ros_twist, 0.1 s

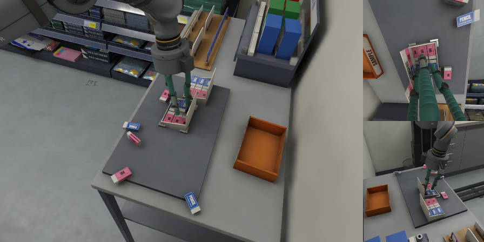R 619 -248 910, -11 -21 -97, -53 84 -12, 37. Camera 122 -396 1483, 60 17 -78, 31 -95 4

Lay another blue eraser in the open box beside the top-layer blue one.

twist: {linear: {x: -0.229, y: 0.016, z: -0.003}, angular: {x: 0.19, y: -0.22, z: 0.83}}
gripper: {position: 0.037}
